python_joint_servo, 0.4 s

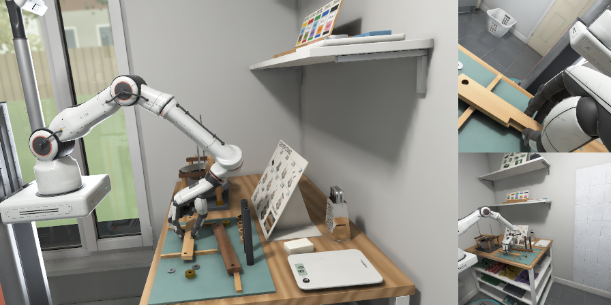R joints 10 56 78 -43 110 137, 524 -135 41, -13 0 -99, -99 -2 13, 16, tips 21 48 175, 34 86 178, 9 86 177, -14 58 86, -30 57 78. Torso joints 586. Base. Camera 656 -1246 554, 3 98 -21, 100 -5 -8
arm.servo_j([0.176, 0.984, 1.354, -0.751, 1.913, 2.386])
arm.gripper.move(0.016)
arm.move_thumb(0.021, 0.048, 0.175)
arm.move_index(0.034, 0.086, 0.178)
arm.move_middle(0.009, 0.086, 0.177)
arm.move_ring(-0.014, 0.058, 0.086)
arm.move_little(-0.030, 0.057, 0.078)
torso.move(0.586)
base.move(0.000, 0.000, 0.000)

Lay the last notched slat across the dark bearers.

arm.servo_j([0.175, 0.958, 1.368, -0.759, 1.933, 2.375])
arm.gripper.move(0.001)
arm.move_thumb(0.024, 0.077, 0.164)
arm.move_index(0.031, 0.069, 0.172)
arm.move_middle(0.008, 0.070, 0.170)
arm.move_ring(-0.015, 0.059, 0.081)
arm.move_little(-0.030, 0.059, 0.074)
